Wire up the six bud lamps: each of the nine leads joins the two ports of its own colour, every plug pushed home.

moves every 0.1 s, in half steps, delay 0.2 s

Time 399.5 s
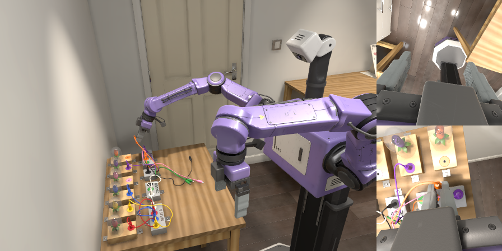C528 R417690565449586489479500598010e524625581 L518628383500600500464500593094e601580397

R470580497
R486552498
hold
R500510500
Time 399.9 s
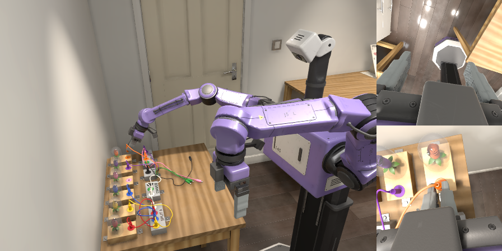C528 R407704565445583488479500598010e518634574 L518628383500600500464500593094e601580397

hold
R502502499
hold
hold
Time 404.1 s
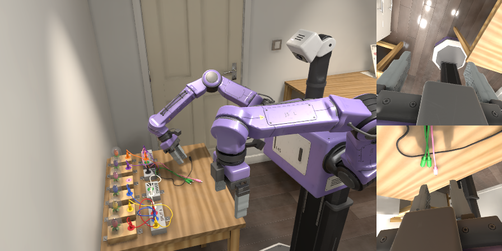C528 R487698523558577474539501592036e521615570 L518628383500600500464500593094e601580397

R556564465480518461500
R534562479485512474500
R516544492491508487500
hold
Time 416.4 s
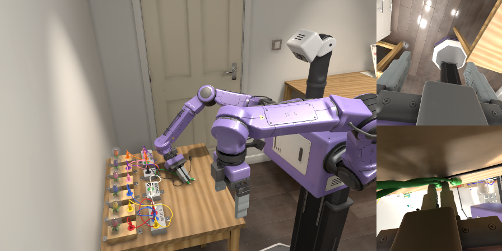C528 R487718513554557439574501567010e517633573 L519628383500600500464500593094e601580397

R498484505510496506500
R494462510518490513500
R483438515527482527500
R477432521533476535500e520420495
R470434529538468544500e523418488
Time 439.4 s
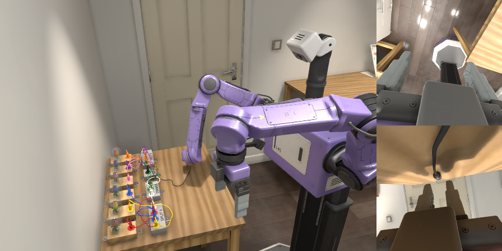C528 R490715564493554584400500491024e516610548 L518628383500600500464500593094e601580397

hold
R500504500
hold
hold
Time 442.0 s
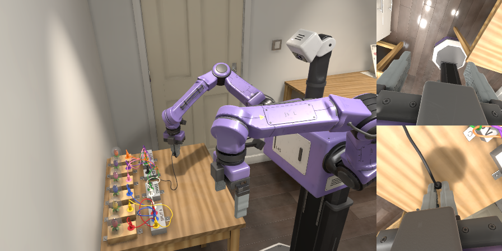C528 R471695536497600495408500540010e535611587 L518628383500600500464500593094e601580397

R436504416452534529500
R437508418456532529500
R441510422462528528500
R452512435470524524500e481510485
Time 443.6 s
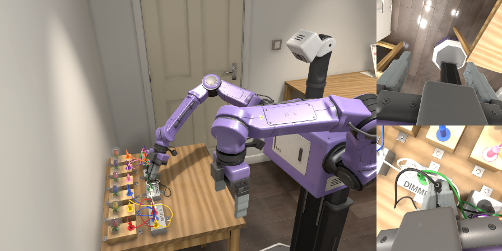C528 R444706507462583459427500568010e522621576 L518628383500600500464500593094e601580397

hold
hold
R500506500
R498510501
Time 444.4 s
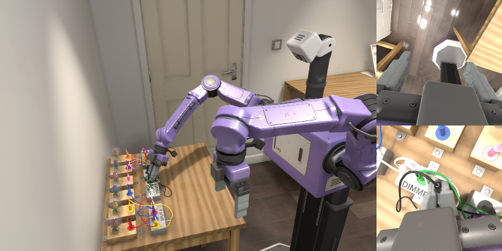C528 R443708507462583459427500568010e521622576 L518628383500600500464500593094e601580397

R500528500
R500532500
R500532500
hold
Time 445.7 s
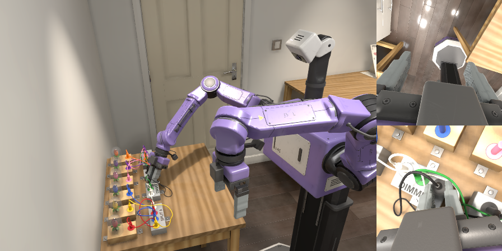C528 R443711507460581458427500568021e521622576 L518628383500600500464500593094e601580397

R515448513504500498500e524478526
R533418517508500494500e537462533
R550398520513500489500
R568386520518500482500
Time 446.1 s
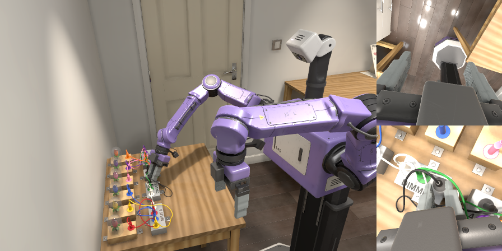C528 R445705509461582459427499568021e525619579 L518628383500600500464500593094e601580397

R579384519522500478539
R583392514525500474500
R582406513527500473500e538440492
R572424509526500476500e529450486
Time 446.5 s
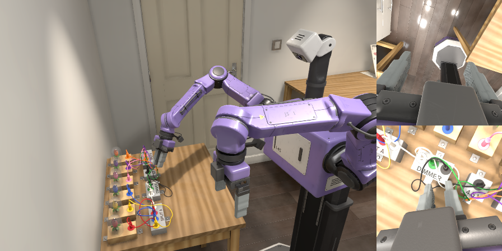C528 R456686512469589467427500568045e534608583 L519628383500600500464500593094e601580397

R559442506521500480500
R538464504513500487500
hold
hold
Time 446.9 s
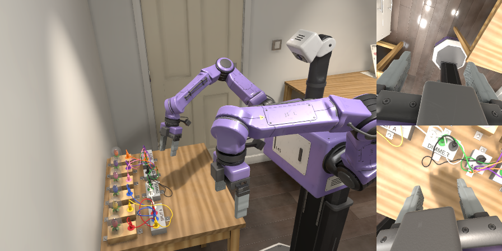C528 R467674513480596479427500568060e537602581 L518628383500600500464500593094e601580397

hold
hold
hold
hold
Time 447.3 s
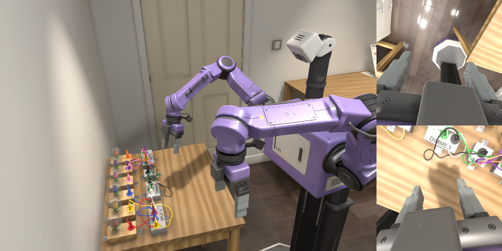C528 R469672514483597482427500568060e538600580 L518628383500600500464500593094e601580397

hold
hold
hold
hold
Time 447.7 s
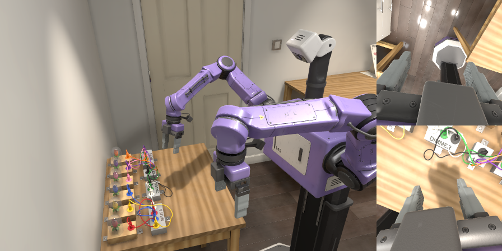C528 R470672513483597482427500568060e538600580 L518628383500600500464500593094e601580397

hold
hold
hold
hold
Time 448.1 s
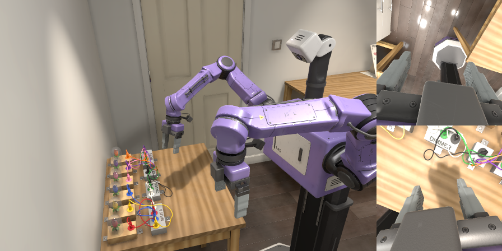C528 R469672513483597482427500568060e538600580 L518628383500600500464500593094e601580397

done
